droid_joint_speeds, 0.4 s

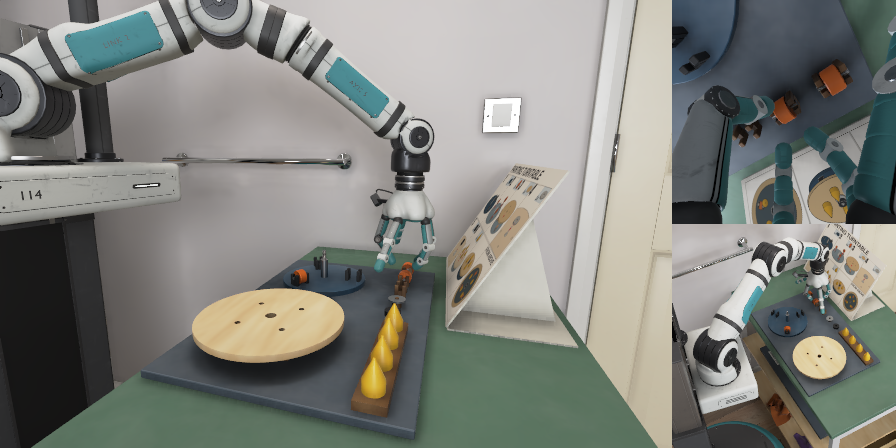R joints -38 58 67 0 54 28, 592 412 67, 0 -1 -100, 99 17 -1, 41, tips 0 -28 146, 113 -37 129, 17 23 146, -17 23 147, -112 -37 129. Torso joints 666. Base. Camera 793 -312 288, -44 88 -19, 89 45 0

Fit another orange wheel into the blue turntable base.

[0.00, 0.04, 0.00, 0.01, -0.05, -0.01, 0.74, 0.000, 0.000, 0.000, 0.000, 0.000, 0.000, 0.000, 0.000, 0.000, 0.000, 0.000, 0.000, 0.000, 0.000, 0.000, 0.000, 0.000, 0.000, 0.000]
